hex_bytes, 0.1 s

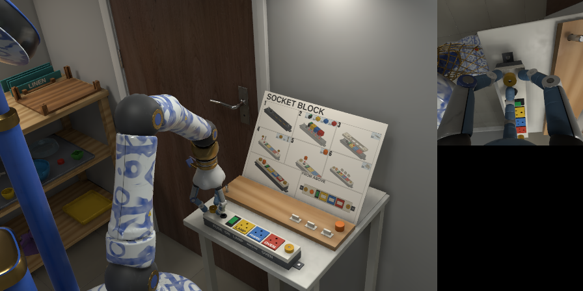R -101 876 1088, 0 100 0, 99 0 16, 33, tips 0 -24 146, 21 13 146, -22 12 146. Base. Camera 934, -5 52 85, 100 10 0

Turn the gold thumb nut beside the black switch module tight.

7FB8008037F6802537C43800800800800800800800800800800800800
